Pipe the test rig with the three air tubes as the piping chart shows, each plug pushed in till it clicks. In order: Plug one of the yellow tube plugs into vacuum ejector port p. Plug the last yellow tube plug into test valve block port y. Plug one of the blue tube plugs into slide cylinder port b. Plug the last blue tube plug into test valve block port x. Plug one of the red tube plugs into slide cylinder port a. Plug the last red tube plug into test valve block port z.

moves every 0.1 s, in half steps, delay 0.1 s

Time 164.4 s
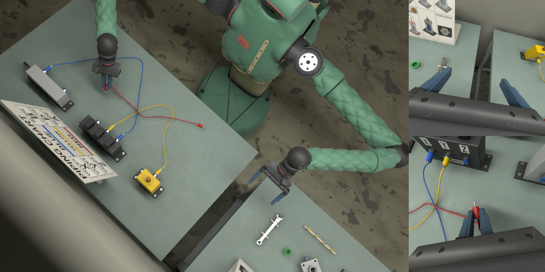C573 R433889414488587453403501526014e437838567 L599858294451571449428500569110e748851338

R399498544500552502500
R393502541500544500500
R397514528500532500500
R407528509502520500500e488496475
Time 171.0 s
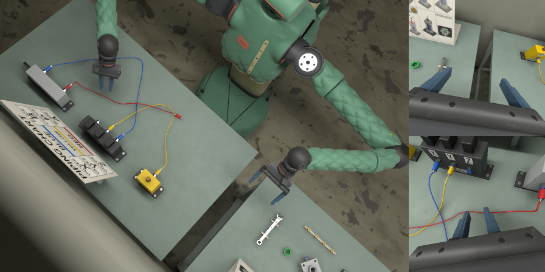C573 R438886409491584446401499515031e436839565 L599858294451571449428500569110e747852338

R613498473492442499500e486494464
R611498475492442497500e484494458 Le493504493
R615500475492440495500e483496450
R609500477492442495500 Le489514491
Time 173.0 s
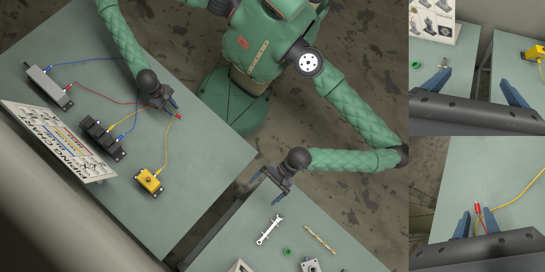C573 R512898391557574465447500415031e426841524 L600859294451571449428499569110e748851338

hold
R498500504
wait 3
R506506499
R513516495
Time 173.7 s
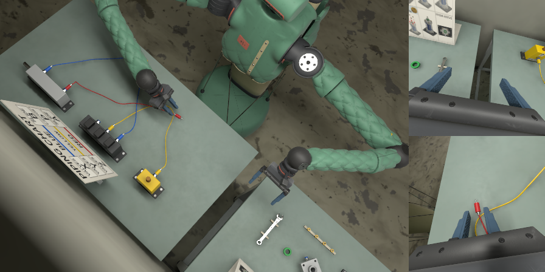C573 R512898392557574465447500415031e426841524 L600859294451571449428500569110e748851338

R517526492
R517528490
R515524491
R513518495
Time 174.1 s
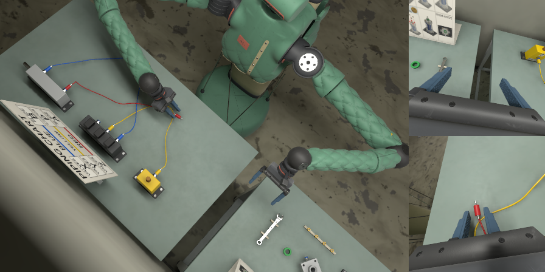C573 R515903389557574465447500415031e426843520 L600859294451571449428499569110e748851338

R506510499
R504506500
hold
hold
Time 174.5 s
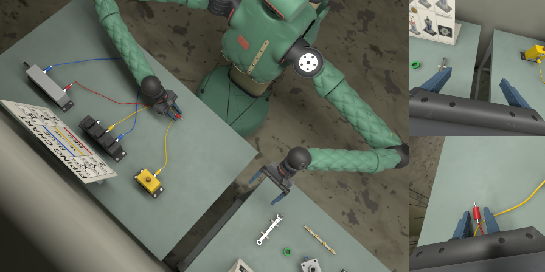C573 R517907388557574465447500415031e426845517 L600858294451571449428500569110e748851338

hold
R500496504500500500469
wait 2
R500498502
hold
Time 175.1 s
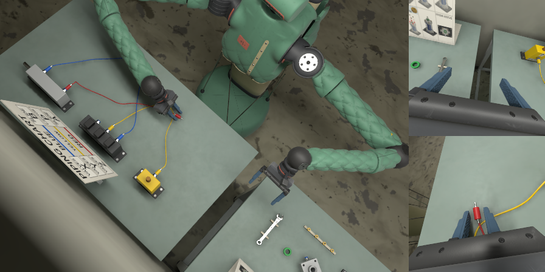C573 R517907388557574465447500415031e426845517 L600859294451571449428500569110e748851338

hold
hold
hold
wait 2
R492476501
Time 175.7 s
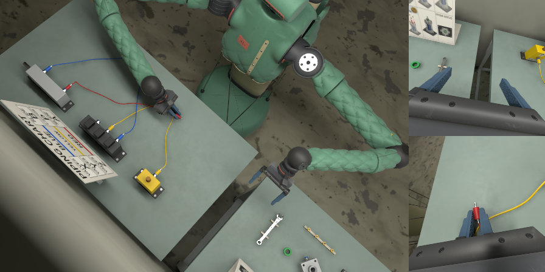C573 R517907388557574465447500415013e426845517 L600859294451571449428499569110e748851338

R480452502498502500500e501482512
R460432500498516500500e503470528
R446430501500530500500e504468545
R434440499500544500500e507468549
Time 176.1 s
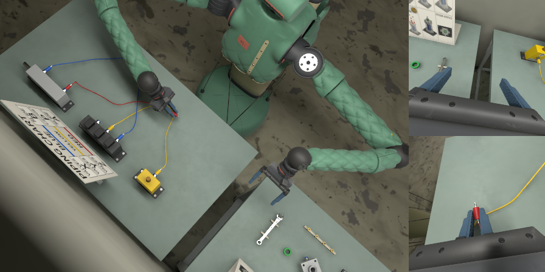C573 R511897388554574460441500419013e426841521 L600859294451571449428499569110e748851338

R426458499500554500500
R422474498500560500500
R420484500500560500500
R417490502498560500500
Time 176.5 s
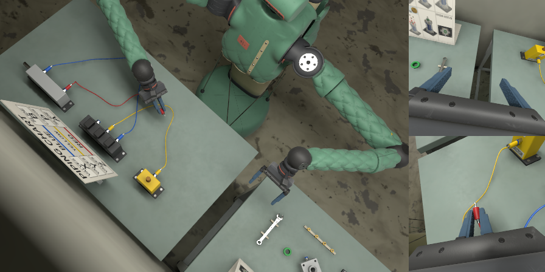C573 R496889387536574443415500447013e428835533 L600858294451571449428500569110e748851338

R415494504498562500500
R417498506500562500500
R417498506500560502500e501502512
R417498506500560502500e500498502
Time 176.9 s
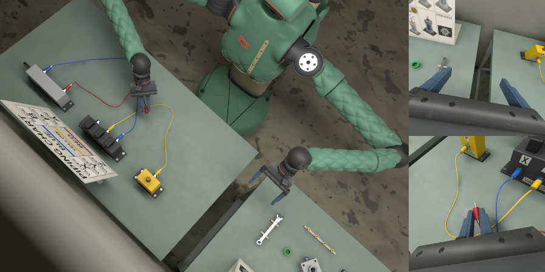C573 R478889387509574433401501488013e429835541 L600858294451571449428500569110e748851338

R417498508500560500500e498502496
R417498510500560500500e497506490
R417498510500562502500e494502481
R415500509500562502500e495500467
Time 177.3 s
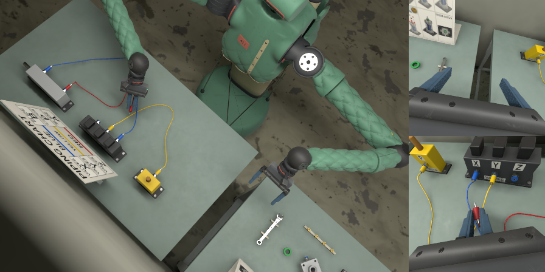C573 R461888389481574435404501530013e430835543 L600858294451571449428499569110e748851338

R413504507502560500500e491502465
R414516497502550500500e492502455
R419526486500536502500
R438532476500520502500
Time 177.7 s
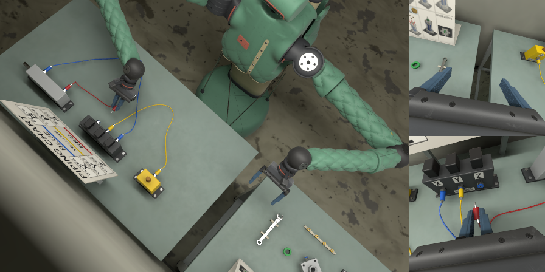C573 R443891388458574447423501563013e429835538 L600859294451571449428500569110e748851338

R461524472
R476516479
R487506489
R494500495
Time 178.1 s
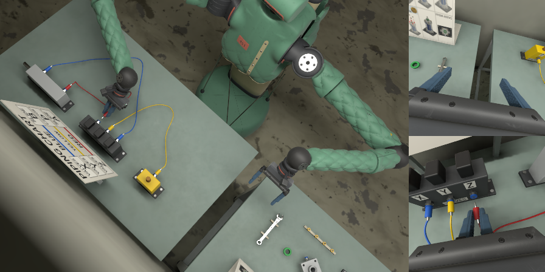C573 R435896383454574450426500568013e428837532 L599859294451571449428500569110e748852338

hold
R500498502
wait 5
R498498502
R494498497
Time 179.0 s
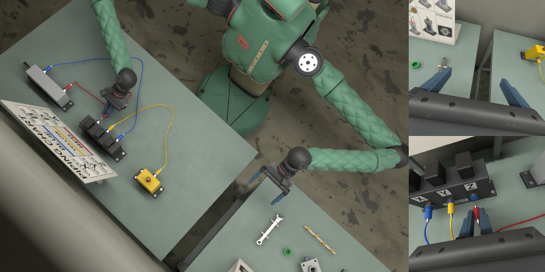C573 R435896382454573450426500568013e427838531 L600858294451571449428500569110e748852338

R492498495
R493498493
R493498493
R493498493
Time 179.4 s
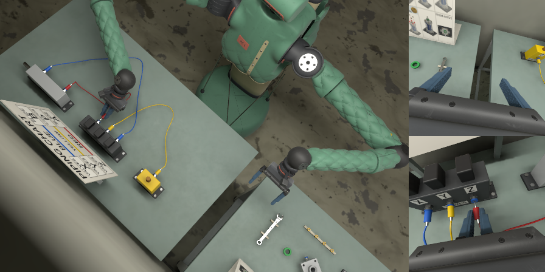C573 R433896381454574450426500568013e427838530 L600859294451571449428500569110e748852338

R493498493
R491498493e498496484
R491498493e498496484
R489498491e498498484
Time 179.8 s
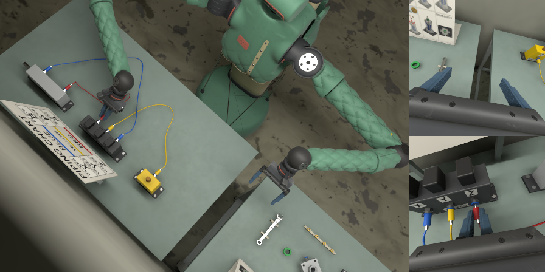C573 R432896379455574450426500567013e427838529 L600858294451571449428500569110e748851338

R491498491498502502500e498504482
R489498491e498504484
R487498489e498500482 Le491510491
R487498489
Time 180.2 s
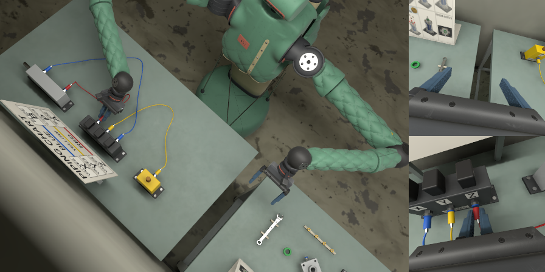C573 R431896378454574451427500568013e427837527 L600858294451571449428499569110e748851338

R489498493
R500498502
R500498502498500502500
hold
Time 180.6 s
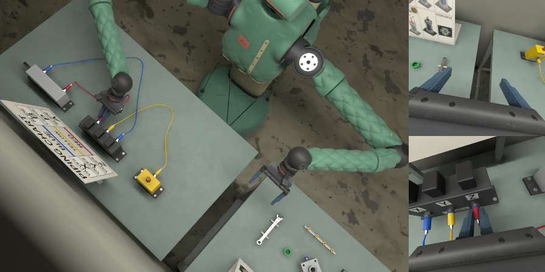C573 R431896378454574450427500568013e427837527 L600859294451571449428500569110e748851338

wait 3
R500498502
hold
hold
R500498504498500500518
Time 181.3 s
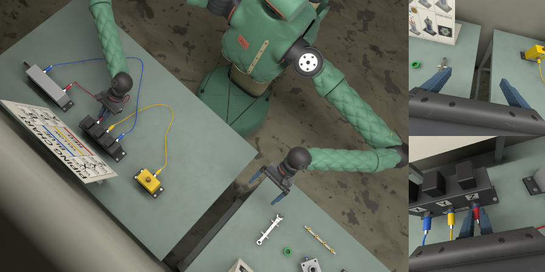C573 R431896378454574450427500568013e427837527 L600859294451571449428500569110e748851338

hold
hold
hold
hold
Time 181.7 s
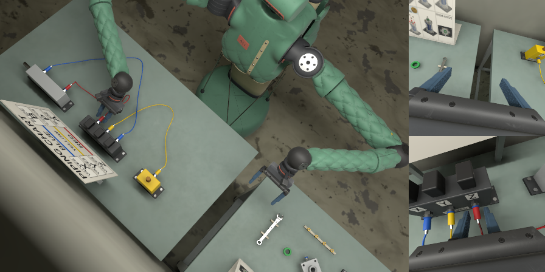C573 R431896378454573450427501568031e427837528 L600859294451571449428500569110e748851338

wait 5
R502496500
hold
hold
hold
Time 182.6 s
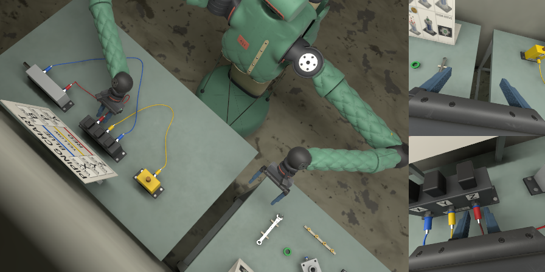C573 R431896378454573450427501568031e427837527 L600859294451571449428500569110e748851338

R507482513
R518464522
R529442535
R538430542e506476525
R545422553500500502500e507476535
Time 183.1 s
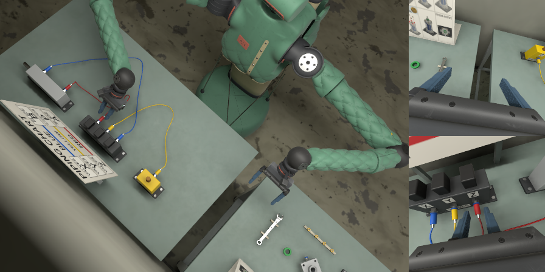C573 R435888383454573450427501568031e428834533 L600859294451571449428500569110e748851338

R550422557e509476535
R554424562498500502500e510482539
R554422560e510480537
R550430557498500502500
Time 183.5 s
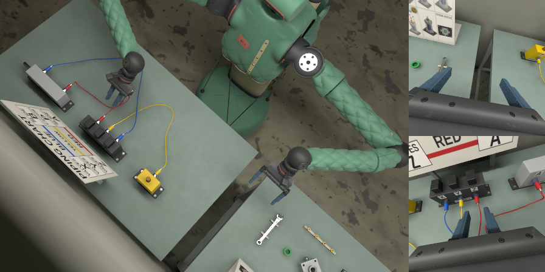C573 R444874393453572449427500568031e430831540 L600859294451571449428499569110e748851338

R545438553
R536450542498500502500
R527462531
R516474520
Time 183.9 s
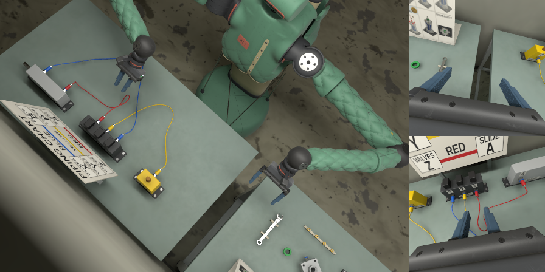C573 R453862403452571448427500568031e432828548 L600858294451571449428499569110e748851338

R509486513
R503494506
R502496504
hold
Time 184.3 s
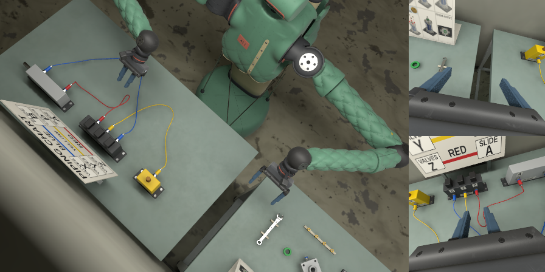C573 R456858406452571448427500568031e432828550 L600859294451571449428500569110e748851338

hold
hold
hold
hold
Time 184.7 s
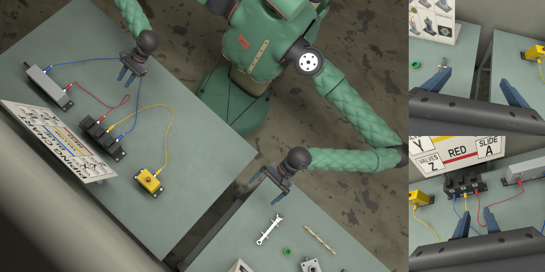C573 R456858406452571448427500568031e432828550 L600858294451571449428500569110e748851338

hold
hold
hold
hold
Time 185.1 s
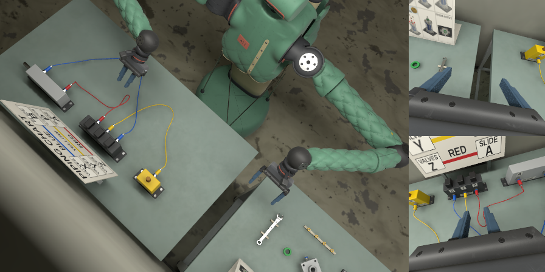C573 R456858406452571448427500568031e432828550 L600858294451571449428500569110e748851338

done
